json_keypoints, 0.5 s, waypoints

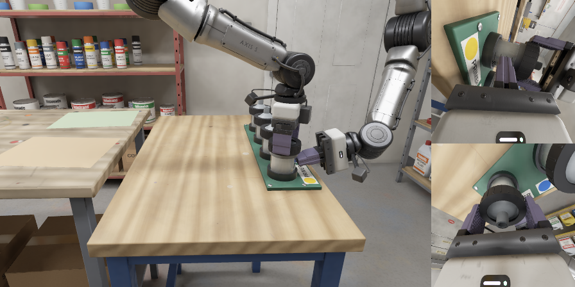R 242 -68 956, 1 0 -100, -88 47 -1, 75. L 241 -26 913, 0 -97 -26, 0 -26 97, 0. Base. Camera 870 -251 1210, -93 2 -37, 2 100 0
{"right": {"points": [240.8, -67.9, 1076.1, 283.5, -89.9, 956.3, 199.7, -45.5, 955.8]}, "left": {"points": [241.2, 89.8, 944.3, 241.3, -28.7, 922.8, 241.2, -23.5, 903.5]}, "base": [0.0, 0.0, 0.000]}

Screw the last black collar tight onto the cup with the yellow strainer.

{"right": {"points": [241.5, -68.9, 1072.7, 243.0, -113.5, 953.0, 240.8, -25.7, 952.5]}, "left": {"points": [240.3, 85.0, 943.2, 240.7, -33.6, 922.0, 240.7, -28.3, 902.4]}, "base": [-0.5, 0.0, 0.000]}
